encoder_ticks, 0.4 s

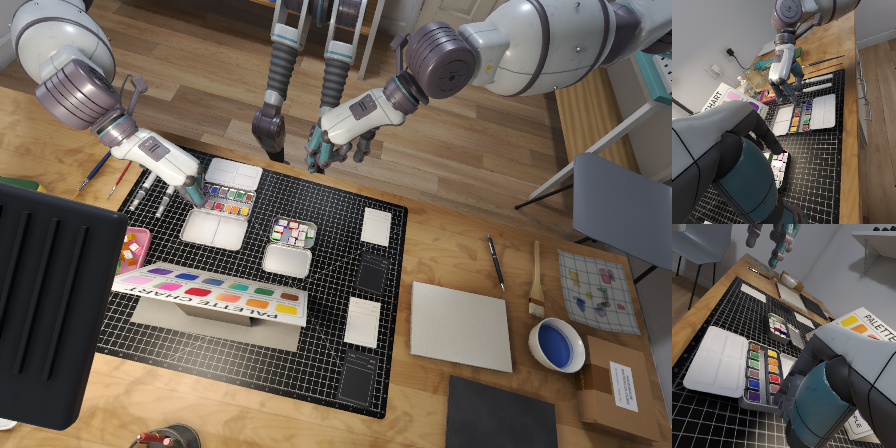R joints 56 44 -40 110 77 -59 -35, 629 -87 32, 6 20 -98, 28 94 20, 0, tips 30 54 100, 26 60 154, 8 54 93. L joints 109 73 -96 135 70 -44 13, 523 175 147, 1 -1 -100, -58 82 -1, 53, tips 22 -7 153, 21 -108 154, 9 -55 93. Torso joints 422. Base. Camera 948 177 654, -49 5 -87, -21 96 17
2684,2544,1595,3303,2928,1376,1646,0,30,54,100,26,60,154,8,54,93,3292,2877,951,3587,2839,1544,2192,53,22,-7,153,21,-108,154,9,-55,93,422,0,0,2048

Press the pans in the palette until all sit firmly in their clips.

2656,2569,1600,3353,2914,1385,1672,0,29,55,100,26,61,154,8,54,94,3293,2878,952,3590,2837,1543,2194,53,21,-8,153,21,-108,154,9,-55,93,422,0,0,2048
